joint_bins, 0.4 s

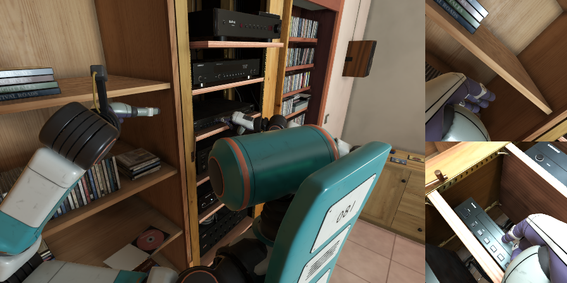R joints 94 84 -73 119 85 -21 3, 526 -258 418, 73 30 -61, 45 47 76, 67, tips 15 -10 122, 14 107 117, 7 36 86, -9 31 78, -18 32 71. L joints 92 51 -10 130 -98 98 -49, 330 165 613, 42 -90 -14, -90 -43 8, 93, tips 15 10 122, 21 -103 119, 4 -105 123, -13 -106 119, -28 -102 98. Torso joints 682. Camera -184 314 740, 75 -54 -38, -59 -81 -1

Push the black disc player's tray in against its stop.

127 160 134 155 149 129 117 179 128 128 128 128 126 129 128 128 128 128 128 128 128 128 128 126 128 128 127 127 127 127 255 128 128 128 128 128 128 128 128 128 128 128 128 128 128 128 128
